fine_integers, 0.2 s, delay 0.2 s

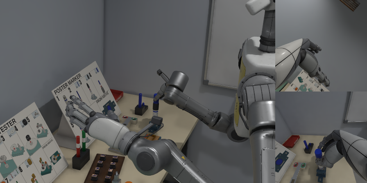R 478 -450 169, 60 -18 -78, -28 -96 0, 31, tips 15 26 134, 26 73 135, 6 72 135, -11 43 71. L 530 416 512, 56 -83 3, -76 -53 -38, 104, tips 9 10 133, 25 -112 135, 7 -113 135, -11 -113 131. Base. Camera 189 1508 1069, 18 -90 -41, -98 -21 4
47759,-45010,16911,28492,-4079,10000,3090,1452,2581,13382,2560,7344,13526,641,7240,13536,-1061,4327,7136,52970,41579,51211,14994,-12202,19158,10370,877,988,13310,2492,-11248,13484,651,-11252,13532,-1136,-11317,13131,0,0,0

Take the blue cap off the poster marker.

47946,-45072,16748,28486,-4069,10029,1936,1579,3100,13386,2561,6648,13529,640,6425,13541,-1060,4324,7073,52994,41578,51199,14988,-12216,19165,10370,878,986,13311,2493,-11249,13484,651,-11251,13532,-1136,-11316,13131,-2,-5,-2
